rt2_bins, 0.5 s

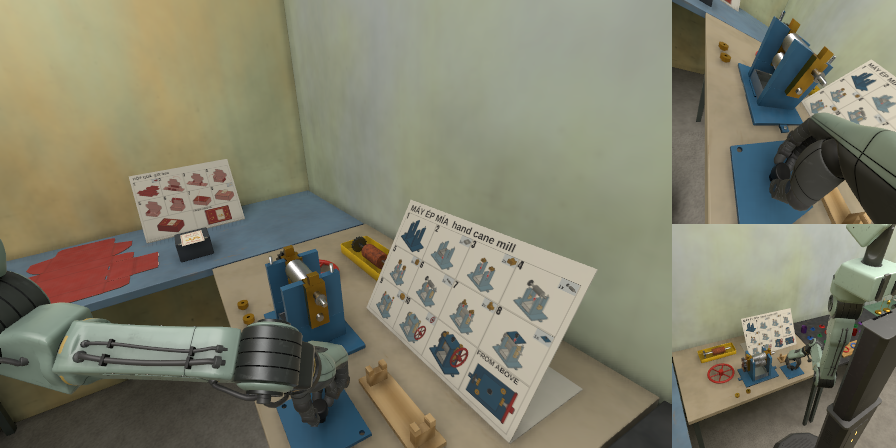R 425 -107 39, 1 0 -100, 79 61 0, 21, tips 20 33 148, 31 73 150, 8 74 149, -13 48 77. Base. Camera 261 -510 553, 47 79 -38, 83 -54 -10

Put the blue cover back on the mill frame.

0 129 129 180 128 128 128 243 128 130 127 127 126 127 128 127 127 128 129 124 128 128 128
